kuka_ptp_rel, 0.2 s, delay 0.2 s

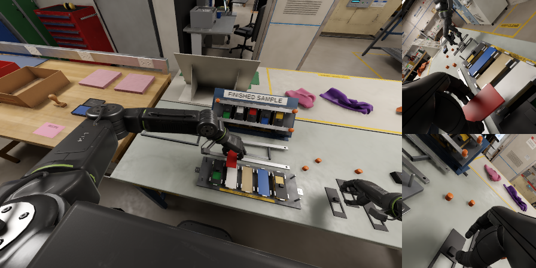R joints 98 112 -119 126 59 -39 25, 353 -440 932, 0 0 -100, 100 1 0, 14, tips 13 21 104, 13 58 105, 6 36 62, -8 34 55, -18 33 50. L joints 71 31 -89 110 76 -46 -16, 417 -49 941, 9 -8 -99, 2 100 -8, 35, tips 12 -14 104, 20 -63 105, 5 -62 106, -9 -35 47, -18 -35 43. Torso joints 764. Base. Camera 126 15 1428, 60 14 -79, 22 -97 0

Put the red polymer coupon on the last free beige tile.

R: PTP_REL {A1 0.02, A2 -0.03, A3 -0.01, A4 0.05, A5 -0.08, A6 -0.06, A7 0.10}
R: GRIP(13.0)
L: PTP_REL {A1 -2.20, A2 -1.98, A3 -0.40, A4 -0.21, A5 -4.15, A6 0.58, A7 3.06}
L: GRIP(20.1)
